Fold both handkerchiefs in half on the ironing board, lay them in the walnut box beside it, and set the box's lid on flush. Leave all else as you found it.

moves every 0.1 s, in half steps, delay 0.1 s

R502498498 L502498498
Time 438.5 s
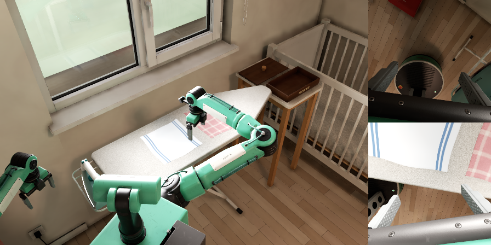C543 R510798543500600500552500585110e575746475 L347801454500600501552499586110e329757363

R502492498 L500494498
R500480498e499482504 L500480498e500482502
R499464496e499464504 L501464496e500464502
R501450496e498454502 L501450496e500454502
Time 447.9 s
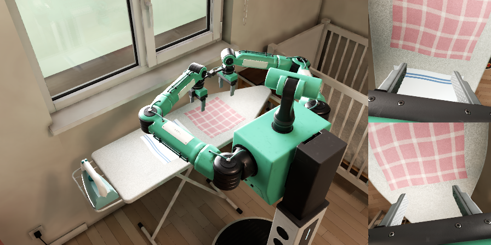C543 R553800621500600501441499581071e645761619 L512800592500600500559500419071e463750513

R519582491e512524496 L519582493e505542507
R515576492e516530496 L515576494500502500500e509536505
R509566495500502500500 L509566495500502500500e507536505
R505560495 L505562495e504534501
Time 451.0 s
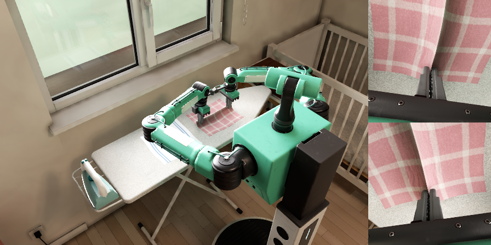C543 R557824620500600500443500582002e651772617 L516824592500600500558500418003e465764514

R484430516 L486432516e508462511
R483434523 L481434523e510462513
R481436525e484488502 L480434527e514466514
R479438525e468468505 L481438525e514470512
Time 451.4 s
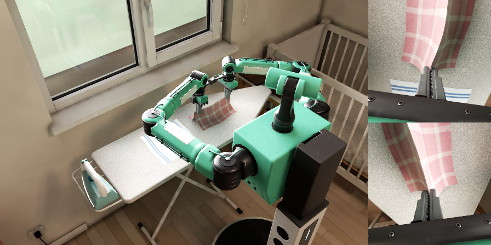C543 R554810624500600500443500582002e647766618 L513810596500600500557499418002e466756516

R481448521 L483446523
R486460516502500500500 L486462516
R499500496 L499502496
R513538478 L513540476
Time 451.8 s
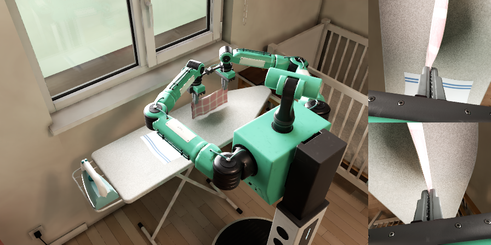C543 R550799629500600500443500582002e642760619 L510799601501600500557499418002e468750518

R523556464 L521556465
R526556460 L526554460
R528552457 L528550455
R530548455 L529550453e490526489
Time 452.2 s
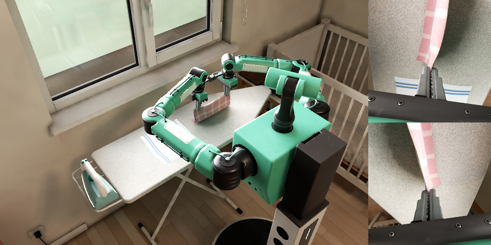C543 R554809623500600501443500582002e647766618 L514809595500600500557500418002e466756516

R530546455 L529546453e493522491
R531544453 L529544453e493520491
R530540455 L528540455e495524493
R528534459 L528534457
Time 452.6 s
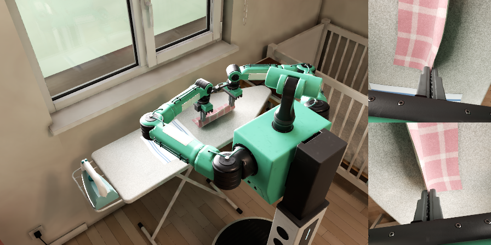C543 R561820614500600501443500582002e654770617 L520820586500600500557500418002e463760513

R521526465 L523526464
R518522471 L516520471
R510512482 L510510482
R503502493
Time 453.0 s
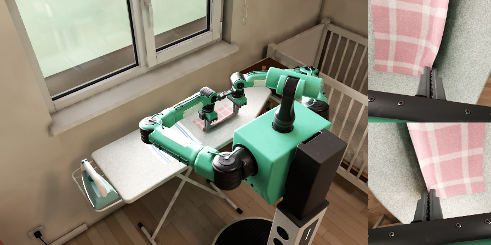C543 R566826607500600501443500582002e659773615 L525826579500600500557500418002e462765511

hold
L500500498
hold
hold
R501496496500500500540 L499496496500500500540
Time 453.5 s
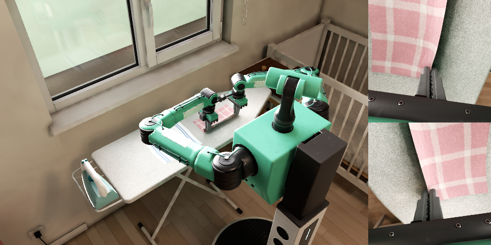C543 R567827606500600500443500582002e660773615 L526827578500600500557500418002e462765511

R506486489500500500540 L504486489500498500540
R511470480500500500538 L511472480502498500540
R511446478 L511448480502500500520
R508426485 L508426485
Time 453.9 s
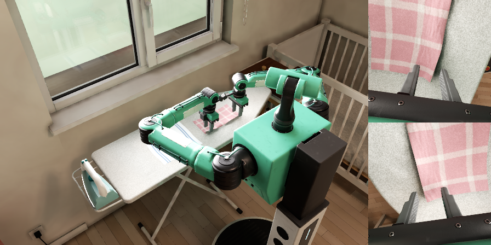C543 R568824604500600500443500582046e661772615 L527824576500600500558500418044e461764510

R497408492e485460508 L497408492e496448503
R483402496e467456511 L483402496
R452418487e440466515 L454420489
R423444473e409476515 L423444473
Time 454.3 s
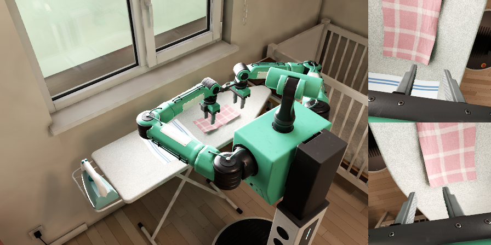C543 R567806603500600500443500582046e659765617 L526806575500600500557500418046e460753509

R403468462 L403468460
R399482456 L401484456500498500500
R401490456500498500500e389478498 L402490454
R403490458e396464493 L403490456e462500423
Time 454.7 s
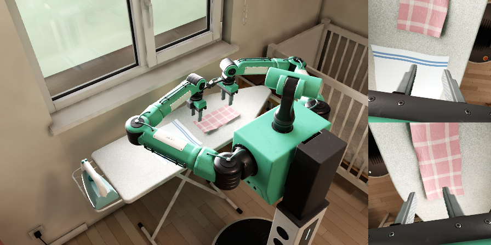C543 R548797596500600500442500582046e637761619 L507798568501600501558500418046e450750495

R401488458e395472485 L403488456e466494420
R401490456e394488479 L403488456
R405490457e397494473 L404492455
R407488461e402490468 L409490459
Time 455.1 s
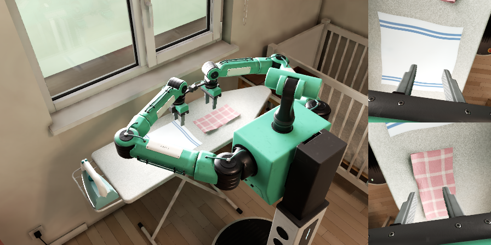C543 R527796587501600500442501581046e614755616 L486795558501600501558500418046e442750476

R416490466 L418490464
R427492468 L427490468
R437492473 L437492473
R448494475 L448494475
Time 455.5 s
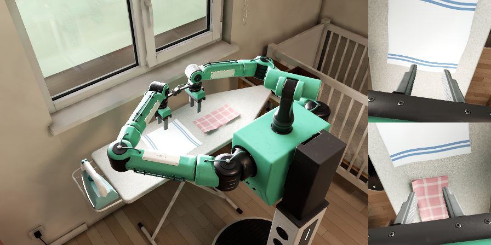C543 R507794579501600500442501581046e595753609 L467794550501600501558500419046e439751462

R457494482 L457494480e496498474
R465494485 L465494485e497496480
R483498492 L482496490e499498492
R497500496 Le500502500
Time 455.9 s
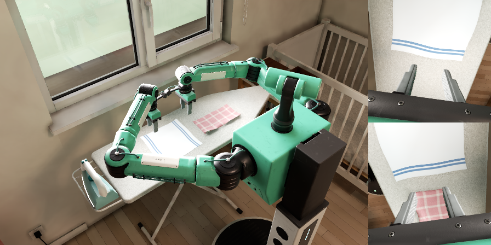C543 R497793575501600500442501581046e585751604 L456793546500600501558500419046e438750455

hold
hold
hold
hold
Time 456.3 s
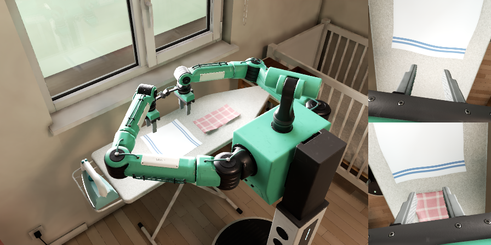C543 R496793574500600500442500581046e584751603 L456793545500600500558500419046e438751455

R504498501 L504498499
R506498501 L506498501
R506498501
hold
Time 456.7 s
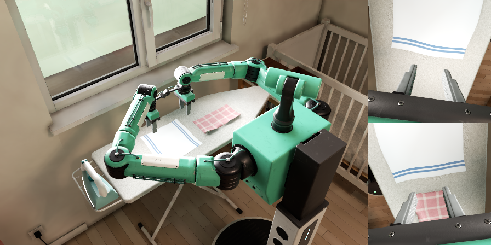C543 R496793574500600500442500581046e585751604 L456793545500600500558500419046e438750455

L504498499
hold
R504512499500500500524 L504510501500500500524
R502536498 L504534501
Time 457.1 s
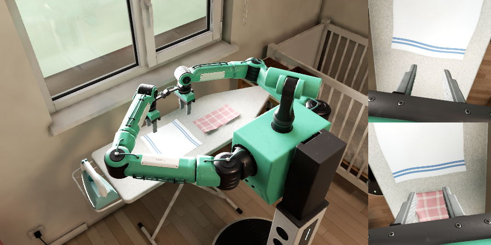C543 R497793574500600500442500581048e585751604 L456793545500600501558500419047e438751455

R501560496 L505558503
R499578496502502502500 L503576504498502500500
R499584496 L505582503e501530510
R501580496500502500500 L505578503e501524506
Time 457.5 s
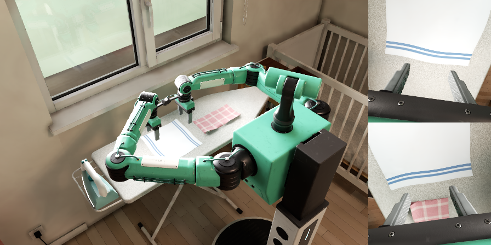C543 R496808574500600501442500582070e585758604 L456807546500600499557499418070e438756456

R503572495500502500500 L504570501
R502564498e499532496 L504562501
R502552500 L504552501
R504544499 L504544499
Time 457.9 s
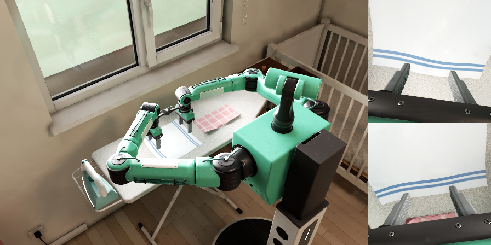C543 R496823573500600501443500582070e585767603 L456822547500600499557499418070e438761456

R504536499 L502534498
R502526502 L502526500
R502516500 L504516499
hold
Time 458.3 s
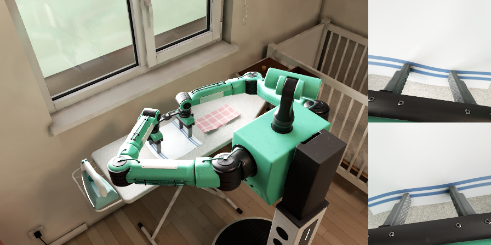C543 R496830573500600500443500582070e585771603 L456829547500600500557500418069e438765457

L502504500500502500500
hold
hold
R504506497502500500490 L502504500498500498490
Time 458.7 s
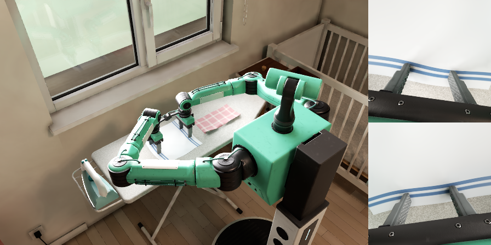C543 R496830573500600500443500582070e585771602 L456830547499600500557501418070e438765456

R504506497502500502490 L502504502498500498490
R504506499500500502490 L502504500500502500490
R503506504500500500490 L504504497500502500490
R502506502502500500490 L504504497498500498490
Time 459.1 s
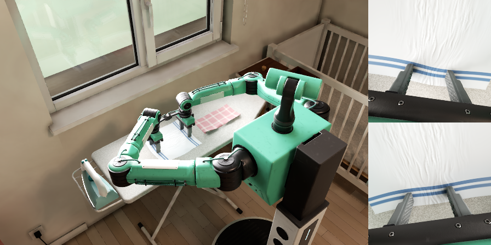C543 R496830573500600500443500582052e585772603 L456830547499600501557501418051e438765457

R502506500502500500490 L502504500498500498490
R502506502502500500490 L504504499498500500490
R501506504502500502490 L504504497498500500490
R502506502502500502490 L504504497500500498490
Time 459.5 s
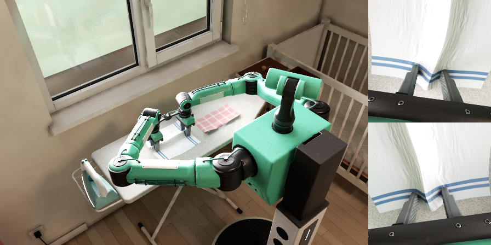C543 R496830573500600500443500582033e585771602 L456830547499600500557500418031e438765457

R504506501500500500490 L502504498500500498490
R502504502500502500490 L504504497498500500490
R501504504502502500490 L504502497498500500490
R502502502502500500490 L504500497498500498490
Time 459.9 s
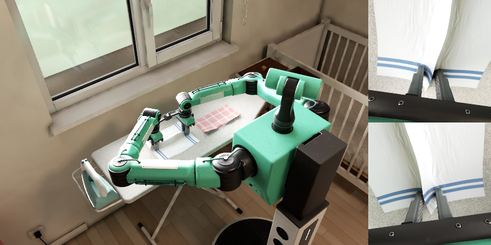C543 R496830573500600500443500582014e585772603 L456830547499600500557500418012e438765457

R504500499502500500493 L502498498500500498494
R504500499500500500494 L502498500500500500495
R504500501500500500495
hold
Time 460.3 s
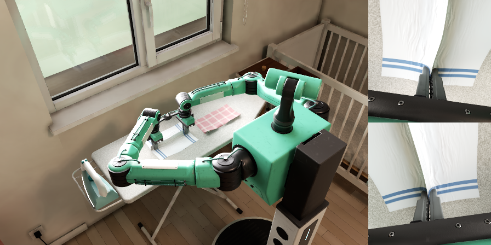C543 R496830573500600500443500582003e585771602 L456829547500600500557500418003e438765457

hold
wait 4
R501474504 L500474502
R497448507 L497448507
R496434511 L494432511
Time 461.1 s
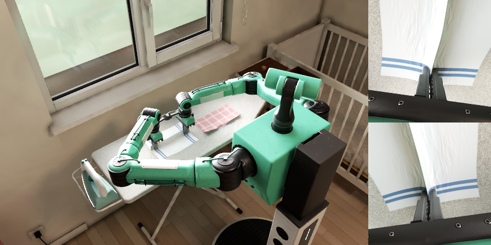C543 R496828573500600500443500582003e585771603 L456828547500600500557500418003e438764457

R492432515500502502500e492460501 L490434518e503470518
R487434522 L485434524
R484436527 L484438527
R482440531 L484440529
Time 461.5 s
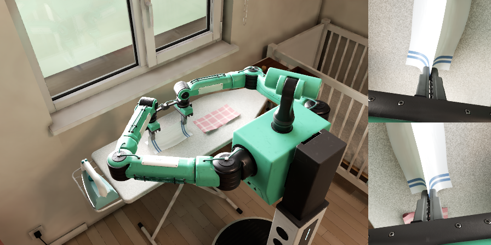C543 R493814577500600500444499583003e584762603 L454813551500600500557500418003e438758459

R484444529 L484444529500500502500
R492470515 L490470518
R500500502 L501502504
R512532486 L512532484
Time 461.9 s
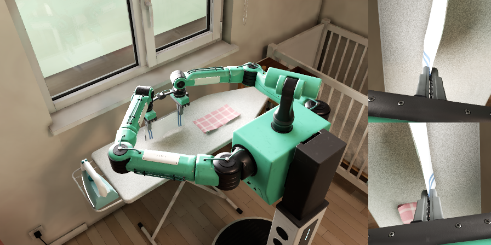C543 R490804582500600500444500583003e582757602 L450803557500600500557500418003e439754464

R520548473 L520548471
R527552466 L527552464
R531550461e511526504 L531548461e494514473
R530548459 L530546459
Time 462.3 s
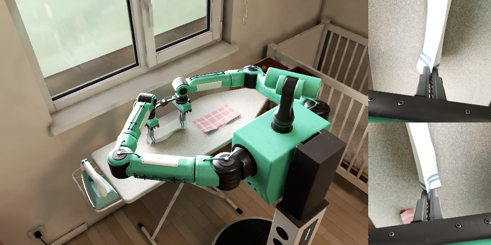C543 R493813577500600500444499583003e584763603 L453813552500600500557500418003e438759460

R530544457 L530542457
R530542459 L530540457
R529536463 L529534461
R524528468 L526528468
